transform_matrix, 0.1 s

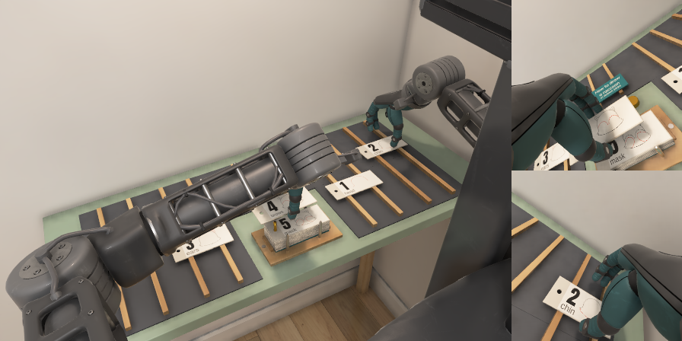R 698 -325 872, 2 0 -100, 99 11 2, 61, tips 15 9 124, 24 85 126, 6 85 125, -10 41 66. L 527 -5 908, 3 0 -100, -99 -13 -3, 48, tips 15 -16 125, 24 -79 126, 7 -78 126, -10 -40 64. Base. Camera -22 193 1469, 75 -20 -63, -31 -95 -6
right matrix: -0.112 0.993 0.024 0.698 0.994 0.112 0.003 -0.325 0.000 0.024 -1.000 0.872; gripper: 0.061; thumb: 0.015 0.009 0.124; index: 0.024 0.085 0.126; middle: 0.006 0.085 0.125; ring: -0.010 0.041 0.066
left matrix: 0.133 -0.991 0.027 0.527 -0.991 -0.133 -0.002 -0.005 0.005 -0.026 -1.000 0.908; gripper: 0.048; thumb: 0.015 -0.016 0.125; index: 0.024 -0.079 0.126; middle: 0.007 -0.078 0.126; ring: -0.010 -0.040 0.064
base: 0.000 0.000 0.000

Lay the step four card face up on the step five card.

right matrix: -0.112 0.993 0.024 0.698 0.994 0.112 0.003 -0.325 0.001 0.024 -1.000 0.872; gripper: 0.062; index: 0.024 0.086 0.126
left matrix: 0.133 -0.991 0.025 0.514 -0.991 -0.133 -0.002 -0.024 0.005 -0.025 -1.000 0.899; gripper: 0.044; thumb: 0.015 -0.018 0.124; index: 0.024 -0.078 0.126; middle: 0.007 -0.077 0.126
